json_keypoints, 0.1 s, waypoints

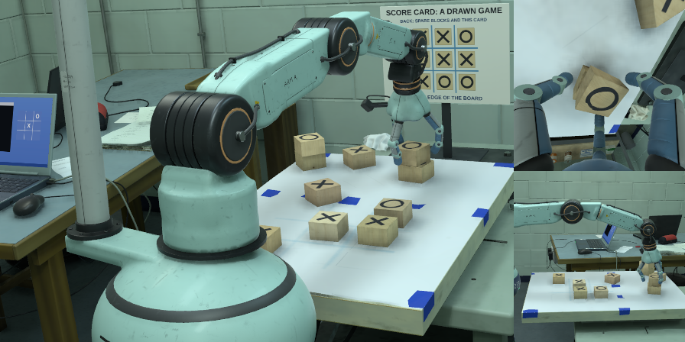R 754 90 69, 19 10 -98, 98 -7 19, 87, tips 0 -51 146, 44 25 146, -45 26 146. Base. Camera -882 -836 657, 73 61 -31, 62 -78 -10
{"arm": {"points": [730.6, 77.9, 186.6, 701.6, 93.6, 59.5, 806.0, 86.0, 79.4], "thumb": [0.0, -51.4, 146.4], "index": [44.2, 25.4, 146.4], "middle": [-44.6, 25.9, 146.3]}, "base": [0.0, 0.0, 0.000]}

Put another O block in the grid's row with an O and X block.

{"arm": {"points": [730.4, 78.0, 181.6, 701.1, 93.4, 54.3, 806.6, 86.1, 74.6], "thumb": [0.0, -51.7, 146.4], "index": [44.5, 25.5, 146.4], "middle": [-44.7, 25.8, 146.2]}, "base": [0.6, 0.4, 0.001]}
